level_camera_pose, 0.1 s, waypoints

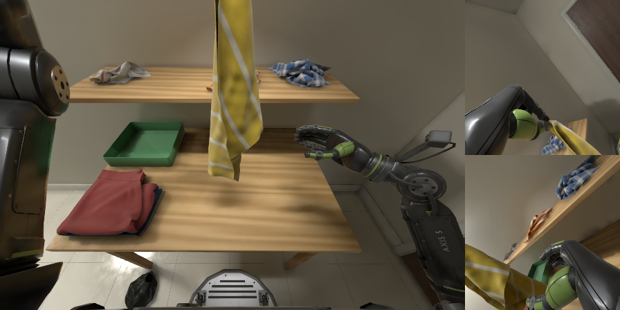R 184 258 294, -100 2 4, 4 -1 100, 67, tips 15 6 125, 21 88 126, 4 88 125, -12 89 122, -27 90 109. L -17 -119 323, 58 76 28, -69 65 -33, 0, tips 13 -40 125, 17 -51 126, 6 -45 63, -10 -43 56, -22 -42 51. Base. Head 0 46. Camera 603, 0 72 70, 100 0 0
R546565323400502504504499600067t500500500i500500500m500500500r500500500l500500500 L496470331558576528431565467000t500500500i500500500m500500500r500500500l500500500 B500500500 E500500

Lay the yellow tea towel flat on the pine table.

R546565323400503503503499600067 L496470333558576527431565467000t505476490i503522490 B494499500
